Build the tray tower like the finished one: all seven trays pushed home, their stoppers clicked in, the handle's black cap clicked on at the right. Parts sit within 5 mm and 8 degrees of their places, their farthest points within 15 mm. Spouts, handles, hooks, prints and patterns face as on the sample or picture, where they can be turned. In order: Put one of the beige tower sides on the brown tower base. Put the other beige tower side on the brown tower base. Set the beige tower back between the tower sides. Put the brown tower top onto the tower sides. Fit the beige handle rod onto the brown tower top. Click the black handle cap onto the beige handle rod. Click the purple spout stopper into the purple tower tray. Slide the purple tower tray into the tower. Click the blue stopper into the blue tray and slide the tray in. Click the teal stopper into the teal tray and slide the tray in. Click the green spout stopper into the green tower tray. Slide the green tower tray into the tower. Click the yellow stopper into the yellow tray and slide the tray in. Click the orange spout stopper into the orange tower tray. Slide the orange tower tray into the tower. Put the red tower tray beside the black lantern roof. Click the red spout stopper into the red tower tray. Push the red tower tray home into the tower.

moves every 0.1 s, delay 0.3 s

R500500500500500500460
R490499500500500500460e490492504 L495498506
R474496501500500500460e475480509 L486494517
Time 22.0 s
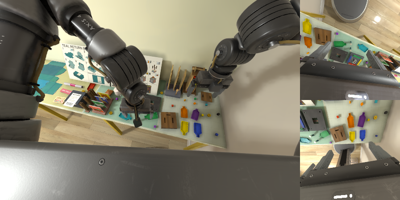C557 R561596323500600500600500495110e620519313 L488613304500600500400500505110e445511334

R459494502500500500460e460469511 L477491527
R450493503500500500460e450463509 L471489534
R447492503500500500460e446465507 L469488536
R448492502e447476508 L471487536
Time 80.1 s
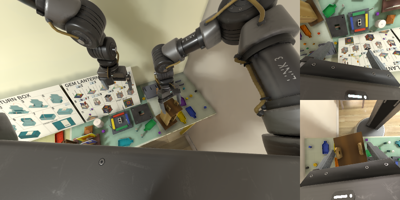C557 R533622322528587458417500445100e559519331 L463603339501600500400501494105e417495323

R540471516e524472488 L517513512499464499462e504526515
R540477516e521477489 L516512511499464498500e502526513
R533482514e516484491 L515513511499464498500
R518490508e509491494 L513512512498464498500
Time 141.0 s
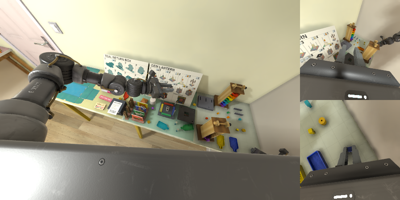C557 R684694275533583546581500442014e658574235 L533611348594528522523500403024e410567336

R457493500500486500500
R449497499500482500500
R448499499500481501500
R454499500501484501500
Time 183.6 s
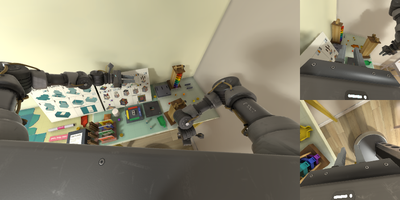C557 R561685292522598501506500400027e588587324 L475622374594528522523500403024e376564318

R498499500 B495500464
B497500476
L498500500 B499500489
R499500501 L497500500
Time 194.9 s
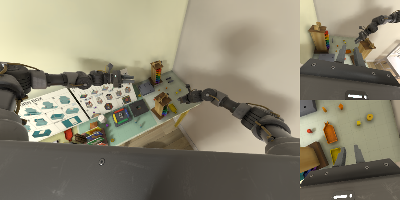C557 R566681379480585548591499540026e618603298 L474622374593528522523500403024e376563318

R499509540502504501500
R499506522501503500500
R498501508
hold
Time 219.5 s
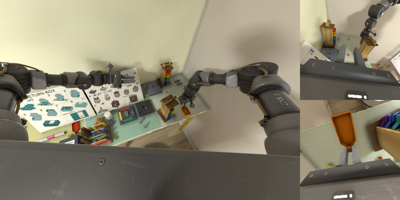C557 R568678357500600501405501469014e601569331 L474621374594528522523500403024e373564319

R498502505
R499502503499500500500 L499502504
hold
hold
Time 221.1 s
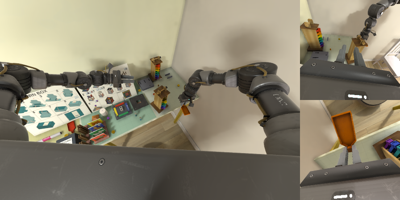C557 R569677359501600500402501479014e603570325 L474622374594528522523500403024e376564318

R505493516500536500500
R500498514501536500500
R494503512501536500500
R490507509500535500500
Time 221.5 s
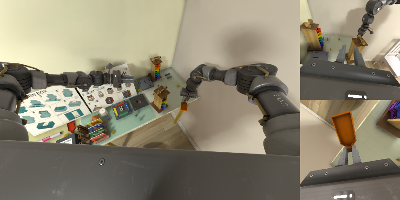C557 R572674366500600500404500529014e603570325 L474622374594528522523500403024e376564318

R488509507500536500500
R488510503500536500500
R488510502501536500500
R488510501501535500500
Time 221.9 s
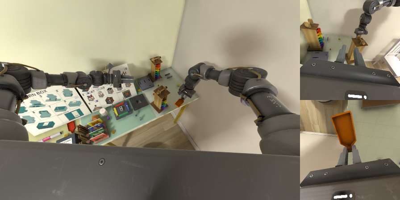C557 R570675371500600500432500574014e598575325 L474622374594528522523500403024e376564318

R488511501500536500500
R487511502500536500500
R486511501500536500500
R486511501501536500500
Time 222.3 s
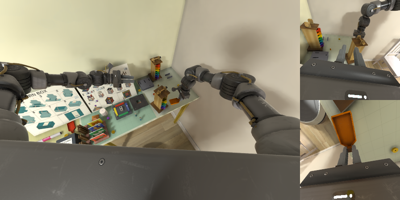C557 R565680371500600501479499598014e593581325 L474622374594528522523500403024e376564318

R487512501501535500500
R485513501500535501500
R484513501500535501500
R484513501500532500500
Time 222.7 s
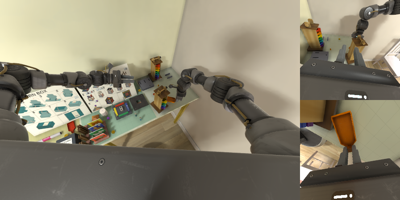C557 R558685372501600501538499593014e584589324 L474622374594528522523500403024e376564318

R486512502500526500500
R492507501500514500500
R497502500501505500500
hold
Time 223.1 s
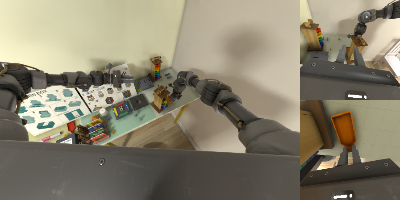C557 R552691372500600500575500566014e573593323 L474622374594528522523500403024e376564318

hold
hold
hold
R499503500499500500500
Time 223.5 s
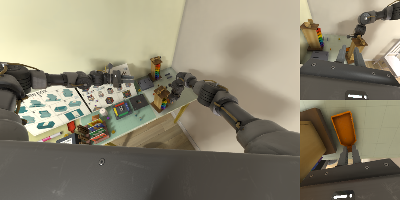C557 R551692373500600501578499562014e573594323 L474622374594528522523500403024e376564318

R500506500499499499500
R499507500499499499500
R500506500
R499504500499500500500
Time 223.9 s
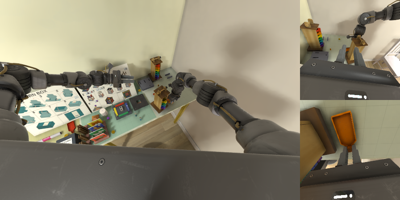C557 R551692373500600500578500562014e572594323 L474622374594528522523500403024e376564318

R500502500499500500513
hold
hold
hold
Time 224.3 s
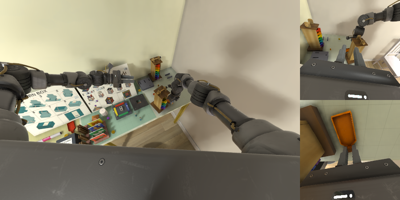C557 R551695373501600498578501563014e562593323 L474622374594528522523500403024e376564318

hold
hold
hold
R499491499501500501500
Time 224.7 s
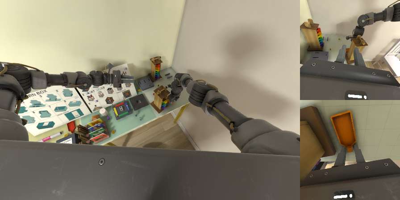C557 R551695373501600498578500563027e562593323 L474622374594528522523500403024e376564318

R500482500504500503500
R502485500510500507500e572512486
R502493499514500512500e569524472
R502497499517500514500e563527464
R501497501518500515500
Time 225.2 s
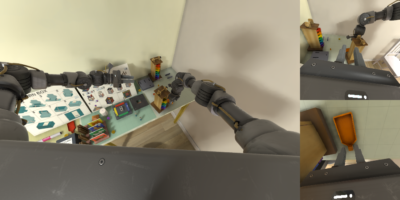C557 R551691373500600501578500563027e574594323 L475622374594527522523500403024e377564318

R499497500518501515500
R500498500513501511500
R500499500506500505500
hold
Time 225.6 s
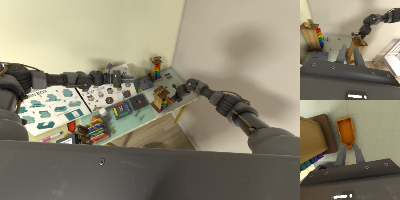C557 R551689373482595523578500563027e599603310 L474622374594528522523500403024e376564318

hold
R499507500500499500500
R499513499
R499514499
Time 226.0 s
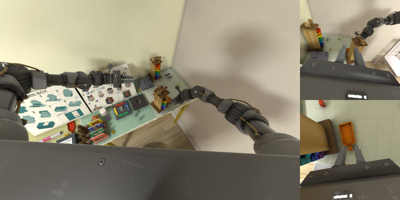C557 R551688373473590534578500562027e607606303 L474622374594528522523500403024e376564318

R500511500
R500506500
hold
hold
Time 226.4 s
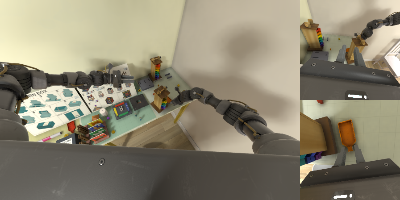C557 R551692373473590534578500563027e606608303 L474622374594528522523500403024e376564318

R500500499500500500473
hold
hold
hold
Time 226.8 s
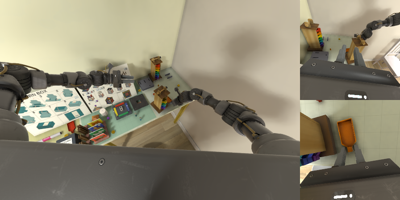C557 R551694373473590534578500563027e605608303 L474622374594528522523500403024e376564318

hold
hold
R501489499
R502478496
R505468487
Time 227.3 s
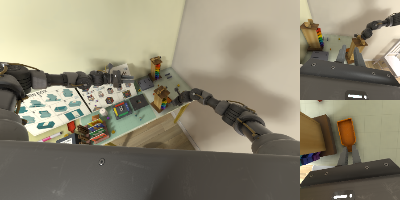C557 R551694373473590534578500563014e605608302 L474622374594528522523500403024e376564318

R507465476
R509463471
R510462469
R511462469e529483489
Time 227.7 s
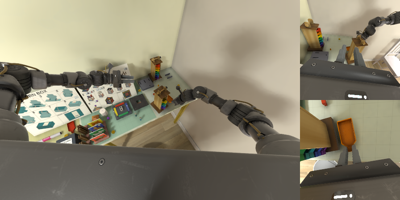C557 R552684369473590534578499563014e611606301 L474622374594528522523500403024e376564318

R510462469e527481491
R507463469e522482493
R502465468e517483495
R489471469500501500500
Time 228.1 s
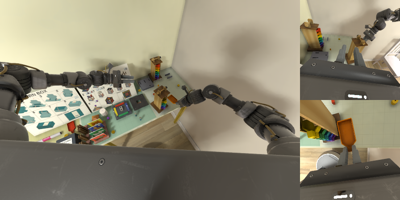C557 R557666354473590535578499563014e626598294 L474622374594528522523500403024e376564318

R476480471e493493514
R469492478e485495522
R470500486e482495523
R481502493e488497514
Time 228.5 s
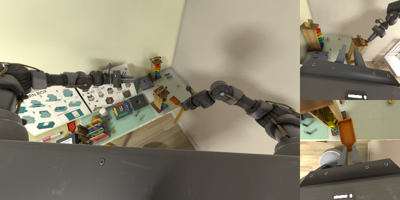C557 R554655343473590535578499562014e630594294 L474622374594528522523500403024e376564318

hold
R500500499
hold
hold
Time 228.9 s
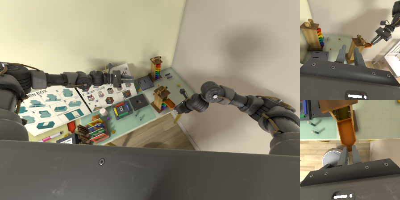C557 R545654337473590535578499562014e625592301 L475622374594528522523500403024e377564317

hold
R495500505
R492500510
R491500512
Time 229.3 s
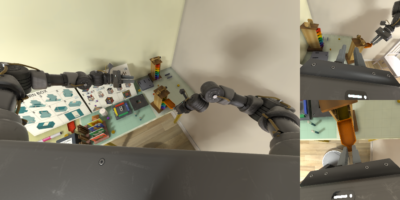C557 R545654338473590535578499562014e624592301 L474622374594528522523500403024e376564318

R491500511
R489500513
R488500515
R485500518
